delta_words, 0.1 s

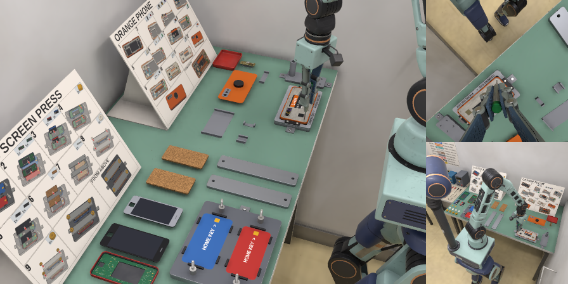R 273 834 1180, 0 100 2, -72 1 -69, 11. Base. Camera 933, 1 64 76, 100 -2 0

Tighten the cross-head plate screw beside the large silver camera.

R down 2 close 11
